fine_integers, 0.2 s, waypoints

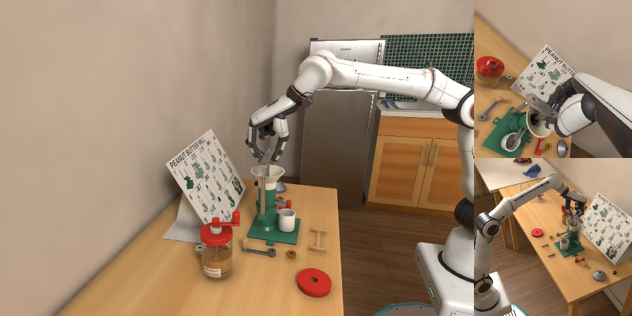R 706 94 263, -1 -14 -99, 100 0 0, 21, tips 21 46 176, 34 87 178, 9 88 178, -14 60 80, -31 59 72. Base. Camera 545 945 568, 28 -90 -34, -96 -29 -1
70585,9375,26289,21557,21470,-1560,2053,2147,4562,17623,3352,8732,17794,882,8756,17760,-1408,6022,7955,-3095,5935,7229,0,0,0

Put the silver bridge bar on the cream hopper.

70576,9403,25977,21553,21472,-1560,555,2283,6547,17013,3154,7694,17489,876,7791,17371,-1429,6059,7921,-3037,5930,7224,4,-1,-5
